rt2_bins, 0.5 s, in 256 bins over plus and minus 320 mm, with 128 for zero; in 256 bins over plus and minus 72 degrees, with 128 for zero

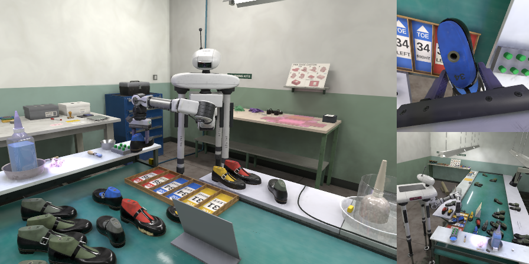R 437 -380 945, 0 0 -100, -33 -95 1, 62. Base. Camera 1774 -180 1326, -97 8 -24, 8 100 2

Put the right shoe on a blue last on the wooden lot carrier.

0 173 133 120 128 128 214 133 128 128 128
